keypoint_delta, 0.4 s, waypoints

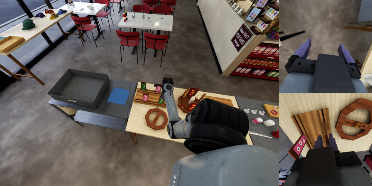R 219 825 536, 0 100 0, -20 0 -98, 24. L -176 731 -178, -17 98 7, 41 0 91, 94. Base. Head -66 55. Camera 980, 0 82 57, 100 0 0

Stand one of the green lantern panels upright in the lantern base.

R500499500496501477505501524 L500500500 B500500500
